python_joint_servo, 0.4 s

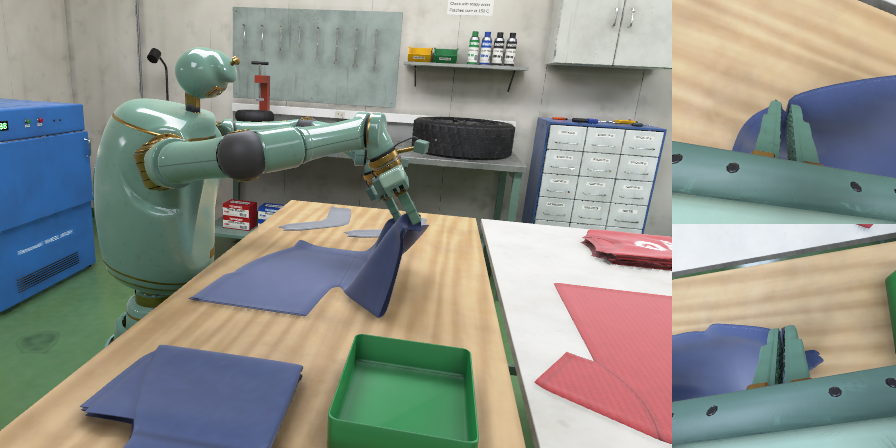R joints 121 51 -98 89 104 -89 75, 660 -325 234, 52 -8 -85, -14 -99 1, 5. L joints 109 11 -99 72 95 -80 82, 680 22 138, 50 -7 -86, -13 -99 0, 9. Torso joints 231. Base. Camera 446 -1408 525, 4 96 -28, 100 -3 5
right.servo_j([2.108, 0.882, -1.705, 1.561, 1.809, -1.560, 1.310])
right.gripper.move(0.005)
left.servo_j([1.907, 0.189, -1.722, 1.265, 1.662, -1.399, 1.435])
left.gripper.move(0.009)
torso.move(0.231)
base.move(0.000, 0.000, 0.000)

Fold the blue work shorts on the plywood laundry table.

right.servo_j([2.177, 0.941, -1.700, 1.700, 1.876, -1.646, 1.390])
right.gripper.move(0.000)
left.servo_j([1.948, 0.224, -1.724, 1.359, 1.695, -1.449, 1.521])
left.gripper.move(0.005)
